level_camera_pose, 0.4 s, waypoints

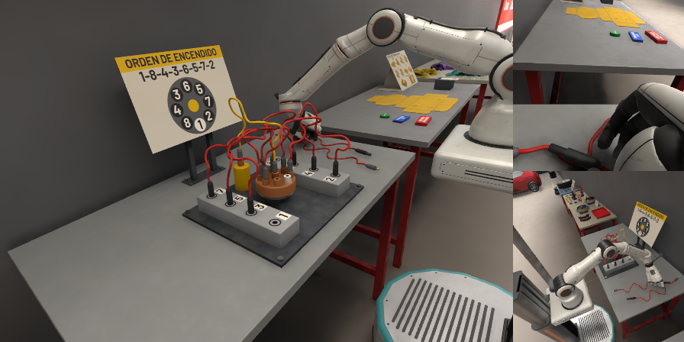R 172 490 1364, -20 89 41, 90 0 44, 16, tips 25 40 155, 25 92 157, 9 62 106, -14 57 94, -30 56 85. Base. Camera 1328, -3 43 90, 100 7 0
R543622591480589541590500544016t500500500i500500500m500500500r500500500l500500500 B500500500

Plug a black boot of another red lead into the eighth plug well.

R542628592480589541590500544015t499500500m500500501r500500499
